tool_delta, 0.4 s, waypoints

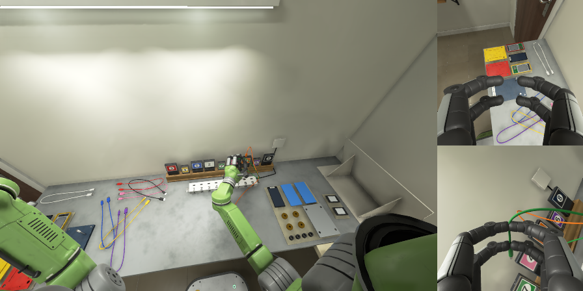R 115 580 509, 41 -3 91, 59 78 -24, 0, tips 18 -6 131, 18 5 131, -18 8 131, -18 -7 131. L -633 474 149, -64 77 7, 10 0 99, 20, tips 18 18 131, 18 -18 130, -18 -18 130, -18 18 130. Base. Camera 802, 0 69 72, 100 0 0

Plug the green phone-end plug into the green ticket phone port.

R451465486533487457500t500503499i500495497m500494497r500505497 L500500500500500500499t500500500i500500500m500500500r500500500 B500500500
